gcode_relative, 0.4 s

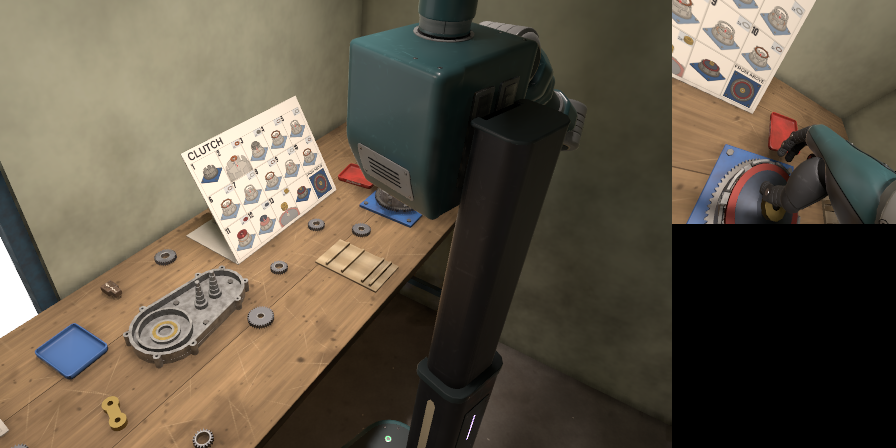R 464 -375 91, -1 1 -100, 100 0 -1, 43, tips 27 17 124, 24 75 126, 6 75 126, -10 40 66, -21 39 60. Base. Camera -392 561 861, 60 -52 -61, -64 -77 2

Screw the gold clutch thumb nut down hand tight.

G91 G1 X-12.9 Y-14.8 Z-0.7 A0.0 B0.0 C0.0 S34.7
M100 (thumb) -6.6 -0.1 -0.3
M100 (base) 0.5 -0.4 -0.1
